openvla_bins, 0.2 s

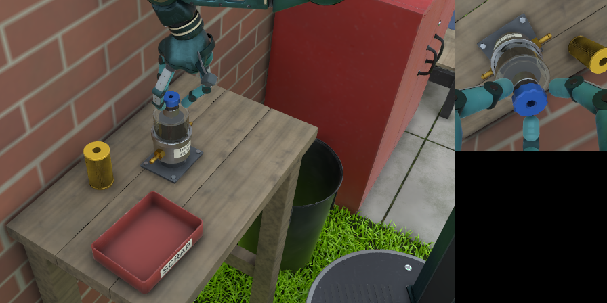R -110 -107 1079, -31 68 67, -95 -24 -20, 44, tips 0 -30 152, 26 15 152, -26 15 152. Camera 1676, 5 -72 -70

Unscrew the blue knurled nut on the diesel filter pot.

128 128 128 124 194 192 75 128 128 128 128 128 128 128 128 128
